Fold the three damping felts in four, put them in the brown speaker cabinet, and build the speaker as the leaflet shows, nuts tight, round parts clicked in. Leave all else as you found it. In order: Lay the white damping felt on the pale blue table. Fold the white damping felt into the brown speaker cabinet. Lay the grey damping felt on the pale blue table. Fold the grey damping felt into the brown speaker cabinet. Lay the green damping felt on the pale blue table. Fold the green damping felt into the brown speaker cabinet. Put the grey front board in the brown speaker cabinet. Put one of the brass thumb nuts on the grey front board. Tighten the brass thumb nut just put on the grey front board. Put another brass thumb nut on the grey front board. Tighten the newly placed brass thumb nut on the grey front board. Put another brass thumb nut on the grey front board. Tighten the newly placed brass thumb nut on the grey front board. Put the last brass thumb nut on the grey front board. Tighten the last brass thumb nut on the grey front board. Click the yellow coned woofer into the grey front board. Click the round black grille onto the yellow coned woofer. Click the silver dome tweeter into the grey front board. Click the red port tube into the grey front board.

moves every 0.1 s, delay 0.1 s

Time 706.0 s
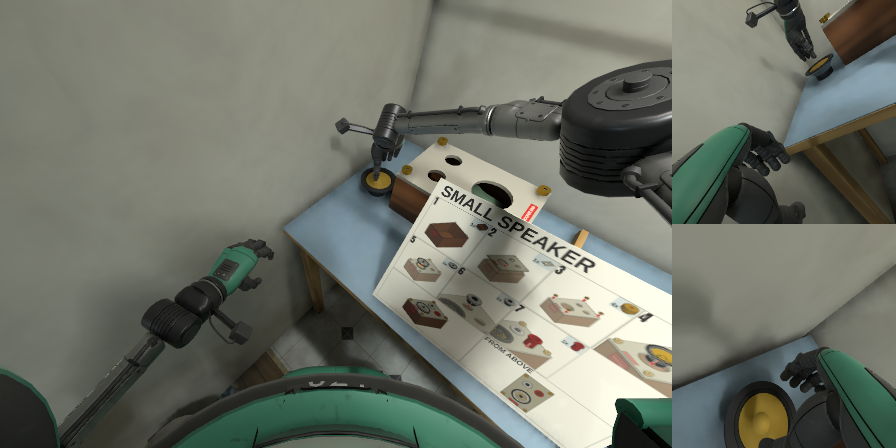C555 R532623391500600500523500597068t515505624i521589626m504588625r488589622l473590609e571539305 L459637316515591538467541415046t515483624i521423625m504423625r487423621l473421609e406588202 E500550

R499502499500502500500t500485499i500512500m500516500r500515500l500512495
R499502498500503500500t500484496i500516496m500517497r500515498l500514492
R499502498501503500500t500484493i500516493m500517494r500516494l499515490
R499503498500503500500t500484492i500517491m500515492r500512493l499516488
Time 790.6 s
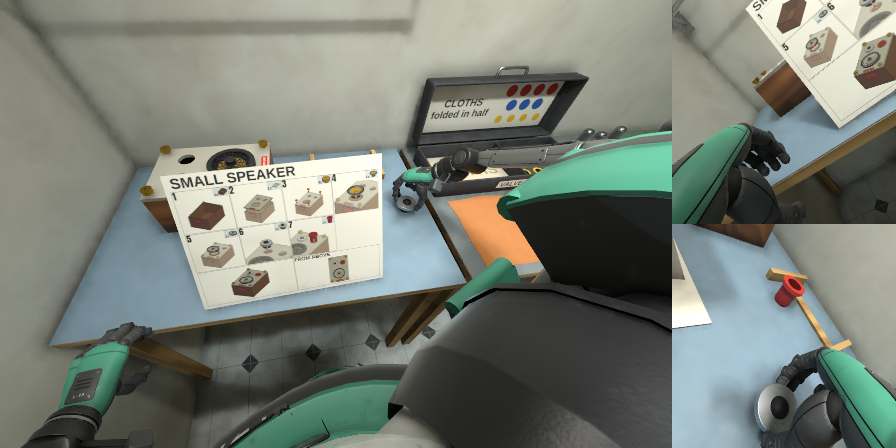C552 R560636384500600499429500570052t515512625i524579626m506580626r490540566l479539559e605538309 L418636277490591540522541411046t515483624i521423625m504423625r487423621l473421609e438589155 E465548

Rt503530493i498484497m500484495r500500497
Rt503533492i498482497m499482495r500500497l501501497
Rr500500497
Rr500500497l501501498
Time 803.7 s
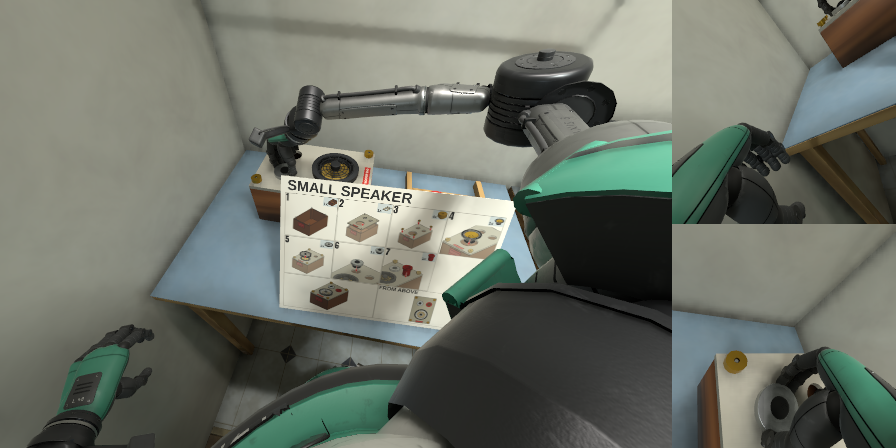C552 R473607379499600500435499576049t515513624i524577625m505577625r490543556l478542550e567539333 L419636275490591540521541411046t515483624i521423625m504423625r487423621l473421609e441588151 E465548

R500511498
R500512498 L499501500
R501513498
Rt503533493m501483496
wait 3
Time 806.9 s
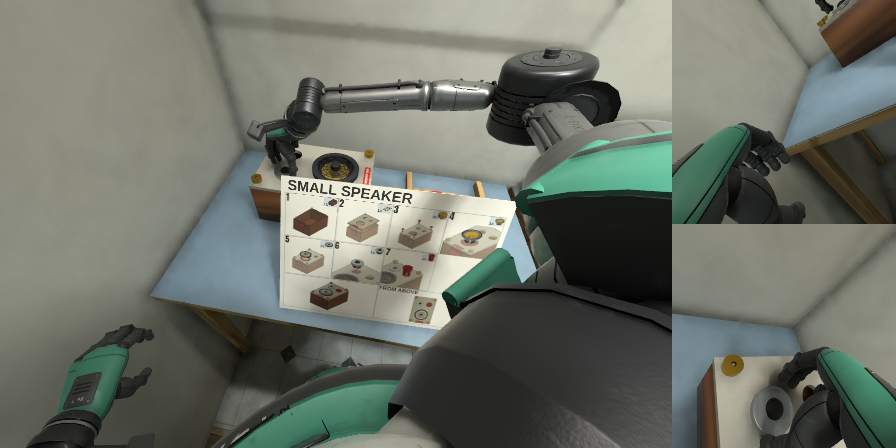C552 R473604379499600500435500576059t515510624i524584625m506584625r490540566l478539559e568538333 L419636275490591540521541411046t515483624i521423625m504423625r487423621l473421609e441588151 E465548

Rt500510500i500489500m500489500
Rt501507498i499496499m500497499r500500499l501500499
Rt500499500i500498500m500499500r500500499l501500500
Rt500501500i500498500m500498500
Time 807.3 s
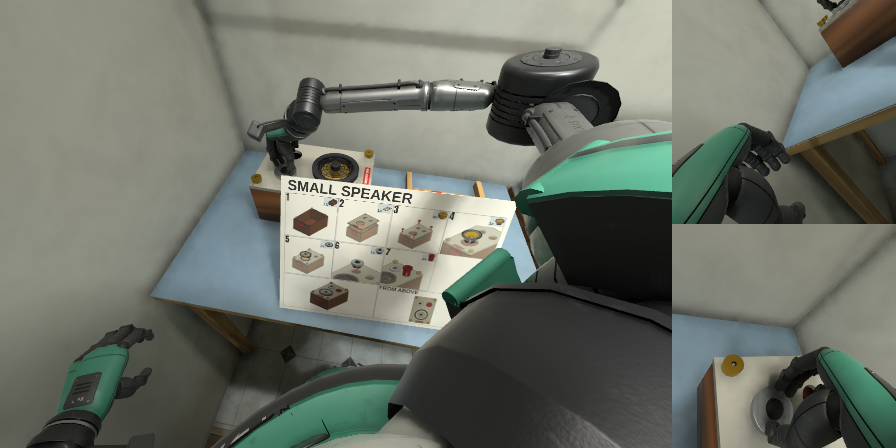C552 R473604379499600500435500576033t515523624i524571625m506572625r490540566l478539559e568538333 L419636275490591540521541411046t515483624i521423625m504423625r487423621l473421609e441588151 E465548

Rt501512498i500492499m500492499r500500498l500500499
Rt500501500i500499500m500498500r500500501l500500501
Rt500506499i500497500m500497500r499500500l500501500
Rt499494501i500503501m500502501r500500501l500500501
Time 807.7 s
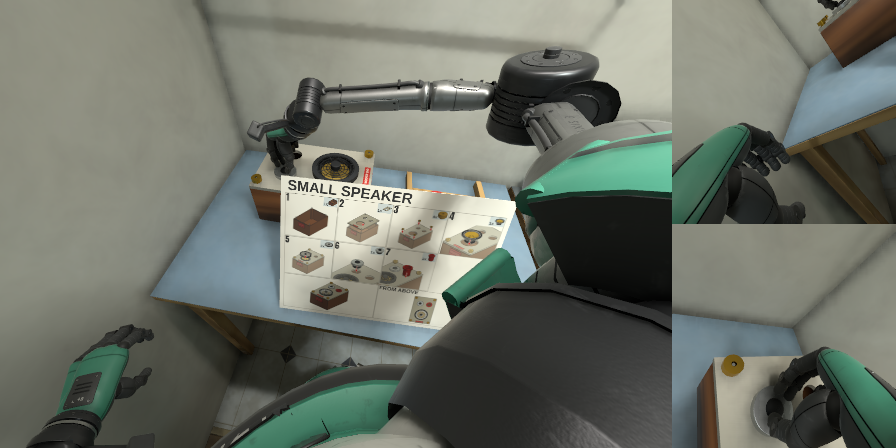C552 R473604379499600500435500576023t515529623i524567625m506568625r490540566l479539559e568538333 L419636275490591540521541411046t515483624i521423625m504423625r487423621l473421609e441588151 E465548

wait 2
Rm500501500
hold
R500501499
R500504499
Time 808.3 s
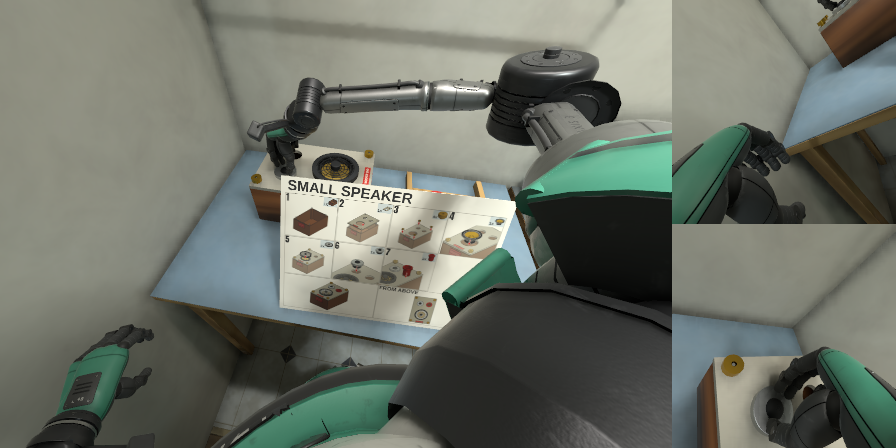C552 R473604379499600500435500576029t515525624i523569626m506569625r490540566l479539560e568538333 L419636275490591540521541411046t515483624i521423625m504423625r487423621l473421609e441588151 E465548

R499506499
R499508498
R500510498
R500512498
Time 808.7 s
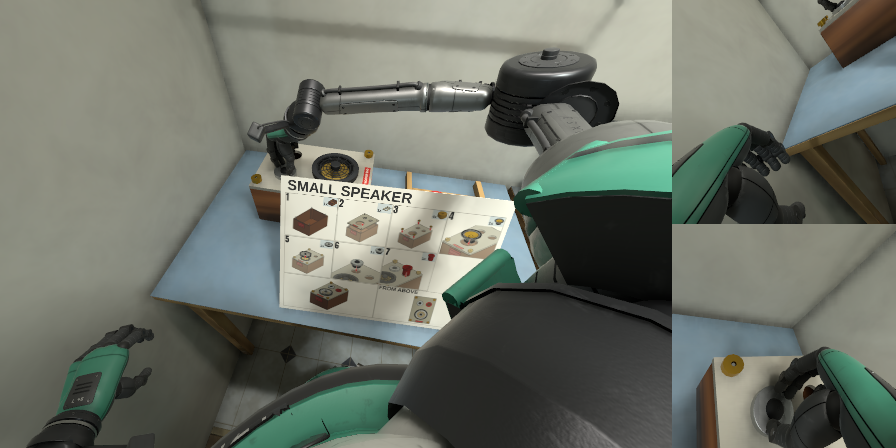C552 R473605380499600500435499576030t514524624i523568625m506569625r490540566l479539560e567539333 L419636275490591540521541411046t515483624i521423625m504423625r487423621l473421609e441588151 E465548

R500513498t501500501i501501500
R500514498i501502500
R500515498t502500501
hold
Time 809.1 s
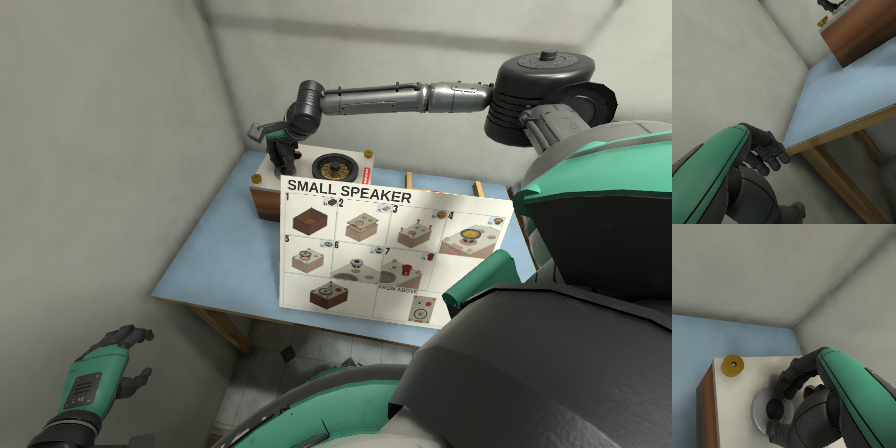C552 R473605380499600500435499576030t514524624i523568625m506569625r490540566l479539560e567539334 L419636275490591540521541411046t515483624i521423625m504423625r487423621l473421609e440588152 E465548

R501515498t502501500m500501501
Ri501503501
R501516498t503501500
hold
hold
Ri501504501m500502501
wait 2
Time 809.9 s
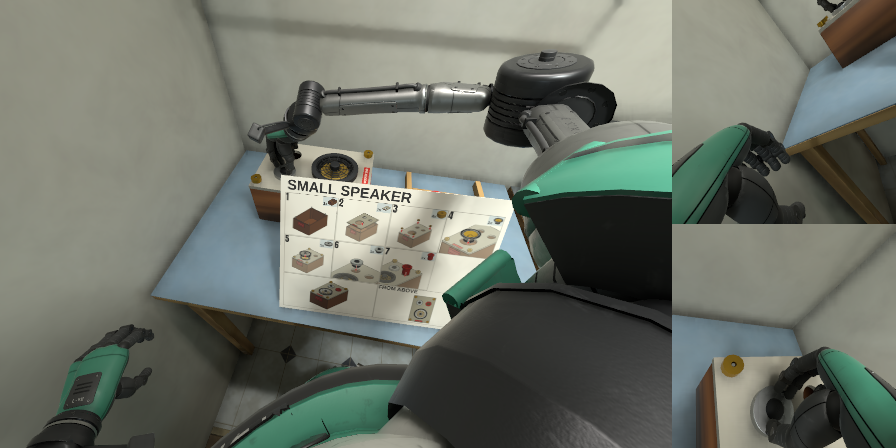C552 R473605380498600501435498576030t515524624i524569625m506569625r490540566l479539560e567539334 L419636275490591540521541411046t515483624i521423625m504423625r487423621l473421609e440588152 E465548

hold
Rt503501501m500502502
R501518498
R501520498i501504501
R501522498
hold
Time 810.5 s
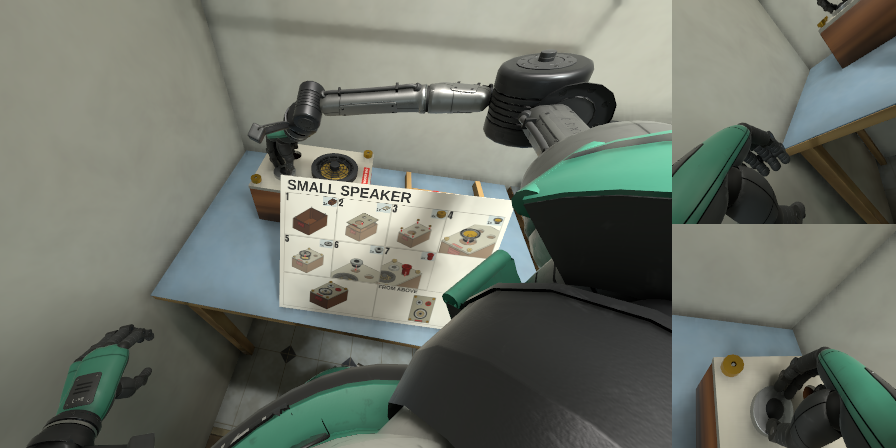C552 R472605380498600501435498576031t515525625i524571626m506569626r490540566l479539560e567539334 L419636275490591540521541411046t515483624i521423625m504423625r487423621l473421609e440588152 E465548

R501523498i499498499
Ri499497499
hold
Rt504500500m500502500
R501524498
hold
R501523498t504500501
Rt502506499i500497499m500497499r500500499l500500499
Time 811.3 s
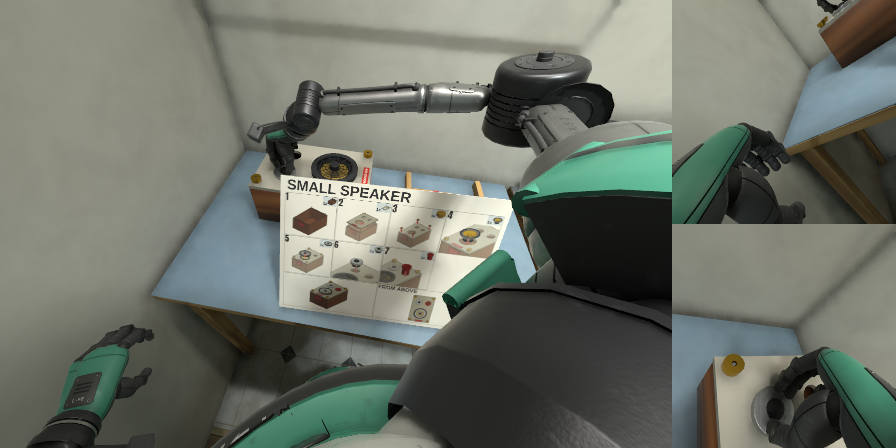C552 R472605380499600500435499576030t514524624i524569625m506570625r490540566l479539560e566539334 L419636275490591540521541411046t515483624i521423625m504423625r487423621l473421609e440588152 E465548

Rt502516496i499492498m500492497r500500497l501500497
Rt503526493i499488497m500488496
Rt504528491i499487497m500489496r500500497l501501497
Rt504523494i499494499m500493498r500500497l501500497
Rt502508498i500501500m500497500r500500497l500500498
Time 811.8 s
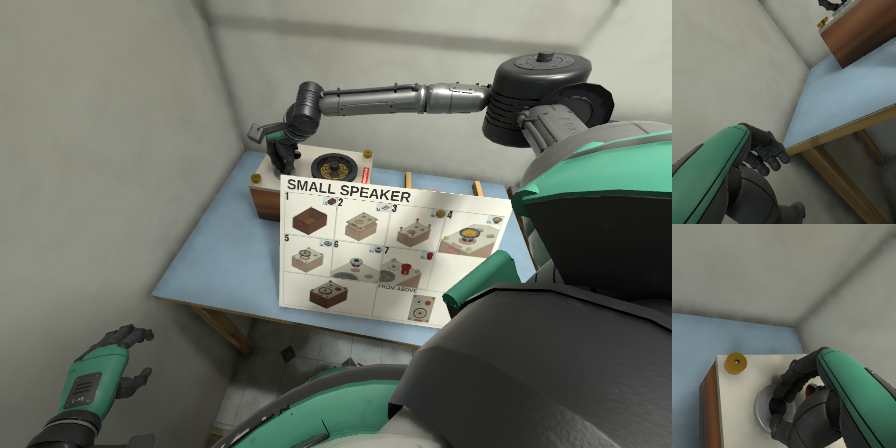C552 R472606380499600500435499576011t514536621i523559622m506563622r490540563l479539557e566539335 L419636275490591540521541411046t515483624i521423625m504423625r487423621l473421609e440588152 E465548

Rt502501500i500504501m500500501r500500497l500500498
R499504501t501495502i500507502m500503502r500500497l500501498
R500508501m500503502r500501498
R500512500t501497502i501503502m500500501l500501499
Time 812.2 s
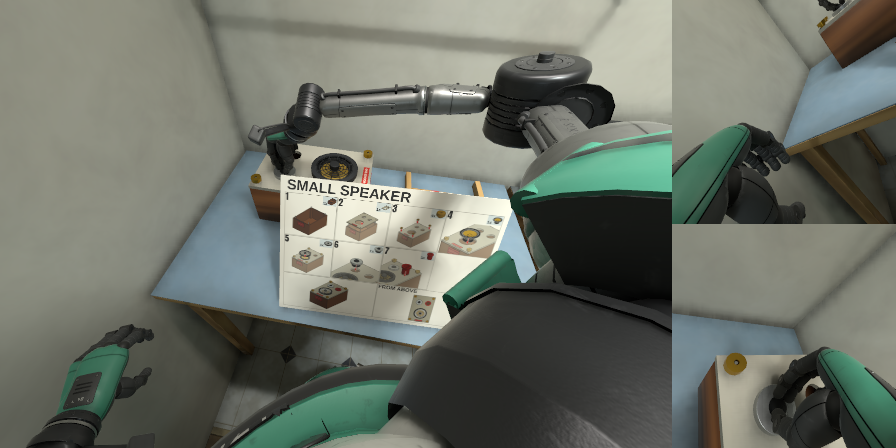C552 R473606380499600500435499576013t515535621i523561623m506564623r490540559l479540553e566539334 L419636275490591540521541411046t515483624i521423625m504423625r487423621l473421609e440588152 E465548

R502510497t500499501i501502501r499502500l500501500
R502507497t500498501m500500501r499501501l500500501
R501503498r500500502l500499502
R501500498t500496501r500499503l500499503
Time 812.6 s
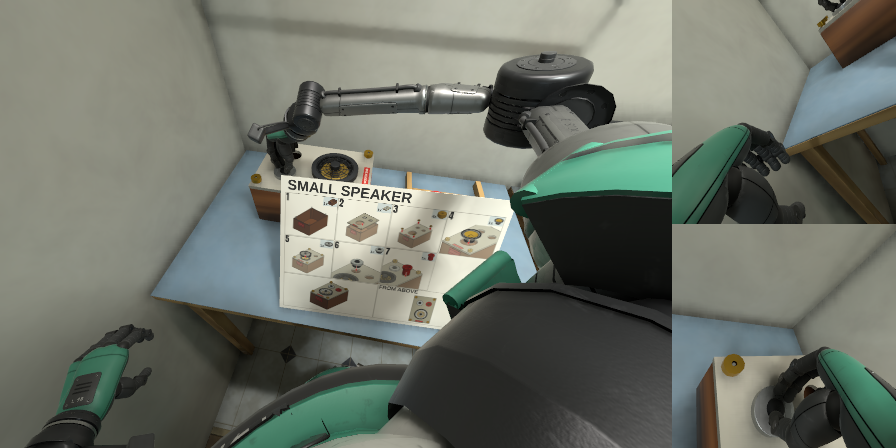C552 R473605380499600500435499576017t515532623i523565625m506565624r490542559l479541553e567539334 L419636275490591540521541411046t515483624i521423625m504423625r487423621l473421609e440588151 E465548

Rt500497501
R500500498t500496501i500503500m500504500r500500502l501500502
Rr500500502
Rt500496501i500504501r500499504l501499503
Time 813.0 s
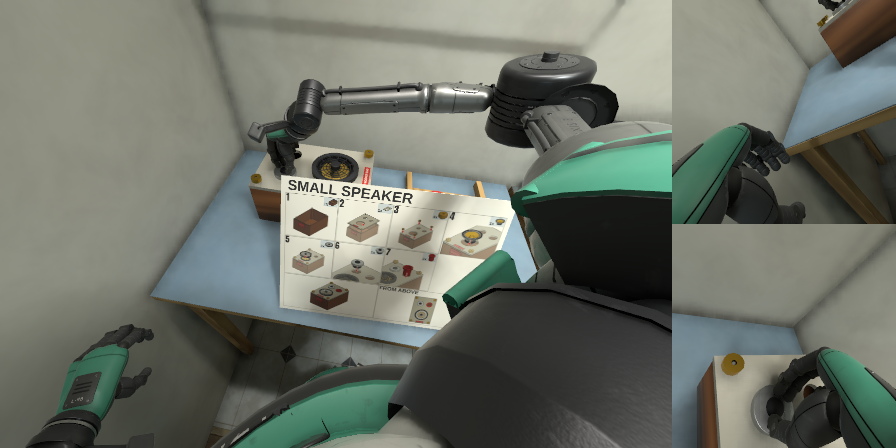C552 R473605379499600500435500576022t515528624i524566625m506566625r490541562l478540556e568539333 L419636275490591540521541411046t515483624i521423625m504423625r487423621l473421609e441588151 E465548

Rt500495500i500504500m500503500
Rt500491500i500508500m500508500r500500502l500500502
Rt500484500i500513500m500513500r500500501l500500501
Rt500484500i500514500m500515500
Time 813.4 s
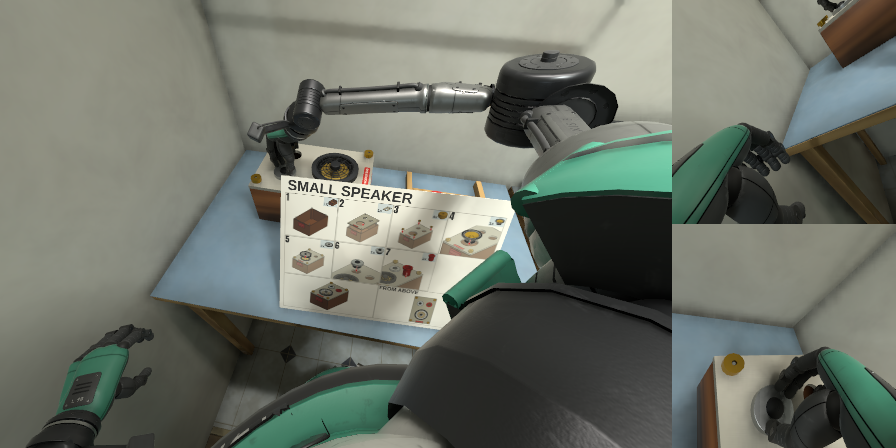C552 R473605379499600500435500576035t515522624i524572625m506572625r490540565l479539559e568539333 L419636275490591540521541411046t515483624i521423625m504423625r487423621l473421609e441588151 E465548

Rt500490500i500510500
hold
hold
hold
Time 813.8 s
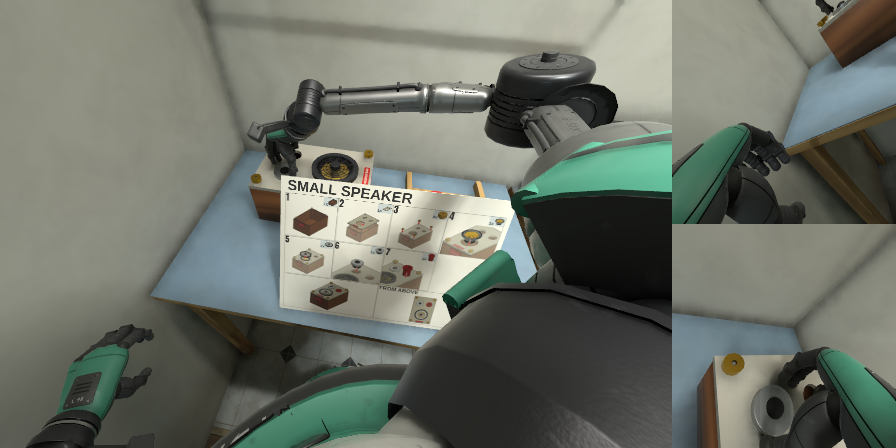C552 R473605379499600500435500576063t515508624i524586625m506586625r490540566l479539559e567539333 L419636275490591540521541411046t515483624i521423625m504423625r487423621l473421609e441588151 E465548

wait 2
R500503498
R500505498
R500506499
R499505499
hold
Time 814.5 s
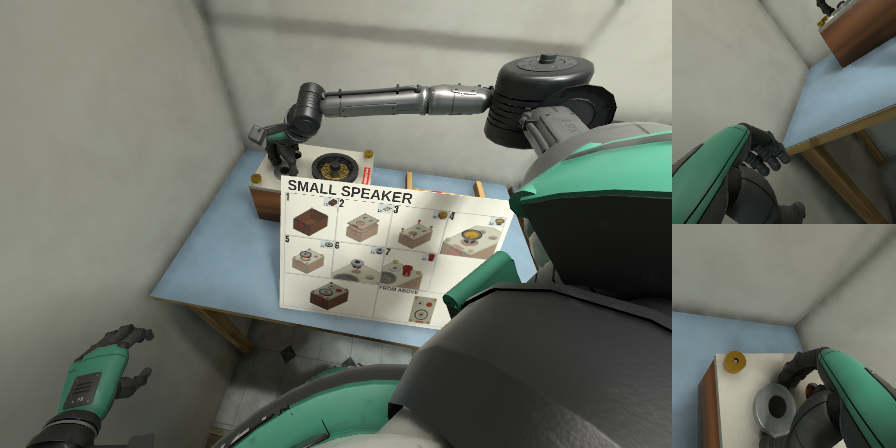C552 R473606379499600500435500576064t515507624i524586625m506586625r490540566l479539559e567540333 L419636275490591540521541411046t515483624i521423625m504423625r487423621l473421609e441588151 E465548

hold
hold
Rt500507500i500494500m500494500
Rt500512500i500488500m500489500
Rt500512500i500487500m500488500
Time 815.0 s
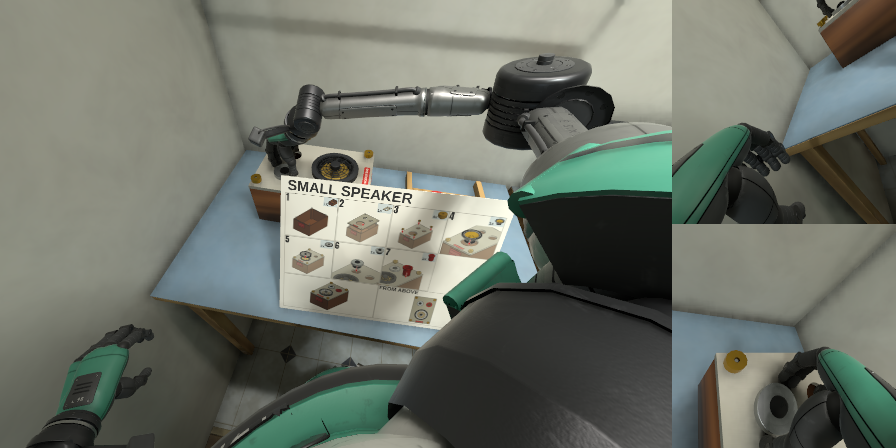C552 R473607379499600500435500576064t515508624i524586625m506586625r490540566l479539559e567540333 L419636275490591540521541411046t515483624i521423625m504423625r487423621l473421609e441588151 E465548

Rt500502500i499500500m500501500
R500501498t501514498i499496499m500496498r500501498l500501499
Rt502526495i499490498m500491497r500500497l501500497
Rt503531493i499485498m500486497r500500497l501500497
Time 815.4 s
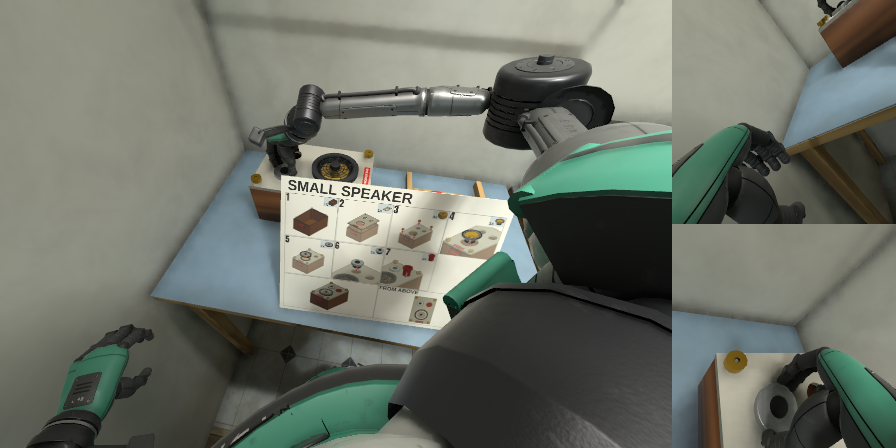C552 R473607379499600500435500576051t515514624i524580625m506580625r490540565l479539559e567540333 L419636275490591540521541411046t515483624i521423625m504423625r487423621l473421609e441588151 E465548

Rr500500497l501500497
Rt502532492i498482497m499484496r500500497
Rr500500497l500500498
Rr500500497l500500498
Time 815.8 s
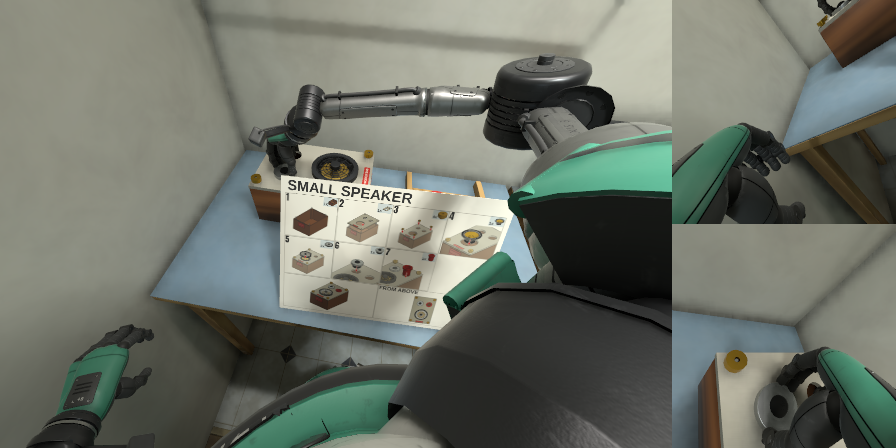C552 R473607379499600500435500576049t515515624i524579625m506579625r490540561l479539555e567540333 L419636275490591540521541411046t515483624i521423625m504423625r487423621l473421609e441588151 E465548

hold
Rr500501497l500501498
hold
hold
R500501499r499501499l500501499
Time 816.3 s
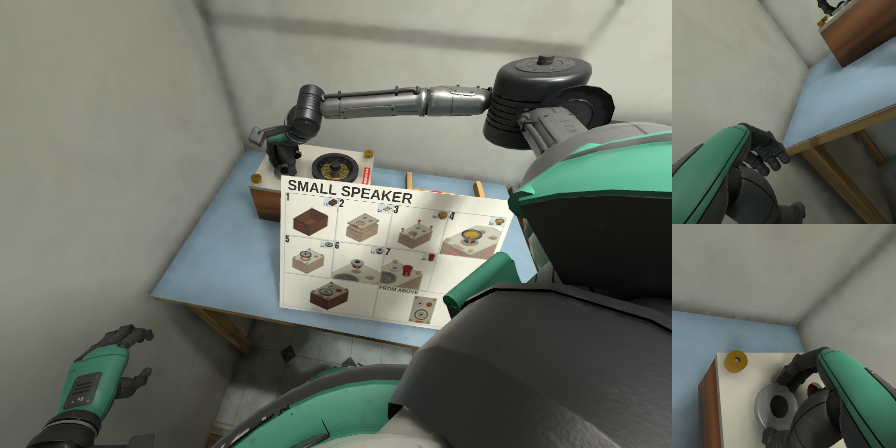C552 R473607379499600500435500576049t515515624i524579625m505579625r490541557l479540552e567540333 L419636275490591540521541411046t515483624i521423625m504423625r487423621l473421609e441588151 E465548

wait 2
Rr500502499l500501499
hold
R500500499
R500499499
hold
R500498499
hold
R500498499
R500497499
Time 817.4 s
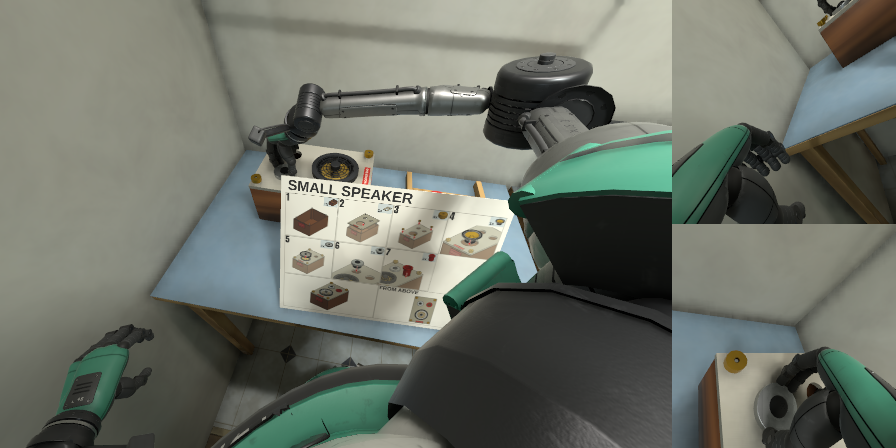C552 R473607379500600500435500576048t515516624i524579625m505579625r490543556l478542551e567540333 L419636275490591540522541411046t515483624i521423625m504423625r487423621l473421609e441588151 E465548

hold
R500500498t502532492i498483497m501485497
Rt503528491i499486497m501485496
hold
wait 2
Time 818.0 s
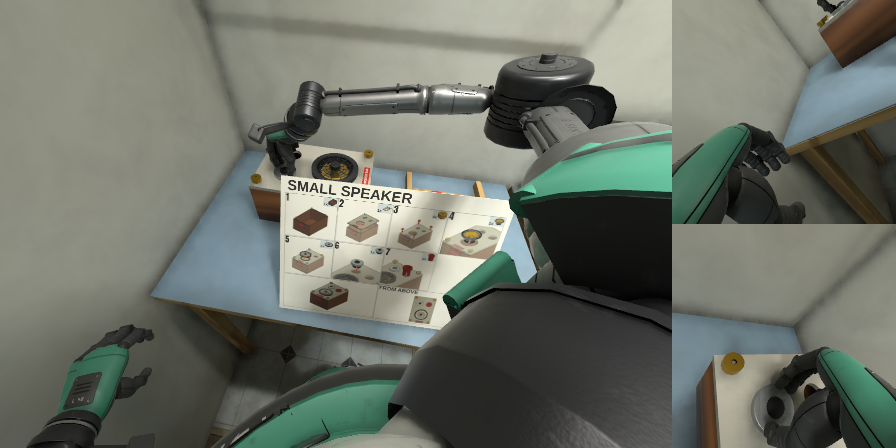C552 R473606379499600500435499576039t516521624i524574625m506577625r490543556l478542551e567539333 L419636275490591540521541411046t515483624i521423625m504423625r487423621l473421609e441588151 E465548

hold
R500502498t502529491
R500500498t501524494i498489498m500488497r500500501l500499501
R500497498t500506499i499501500m500499499r500498504l500500503
R501492498500500499500t499487500i499513500m500510500r500498507l501498507
R503487499t499481500i500516500m500513500r500498508l501498507
R508484499500501499500t499481500i500514500m500513500
R513484500t500491500i500506500m500506500r500499503l500499503
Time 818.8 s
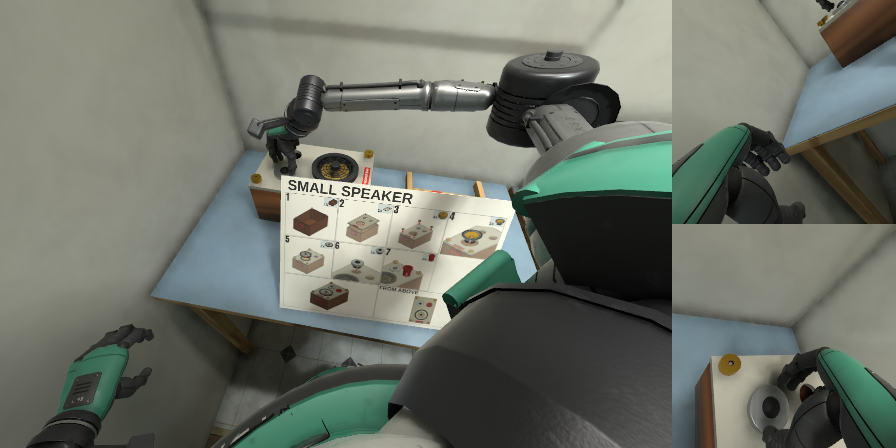C552 R474603379500600500435500576058t515512624i523585625m506585625r490541563l478540557e568538333 L419636275490591540521541411046t515483624i521423625m504423625r487423621l473421609e441588151 E465548

R520484502500502500500i500501500
R526486503500503500500r500500501
R531488502500503500500
R533489502500503500500
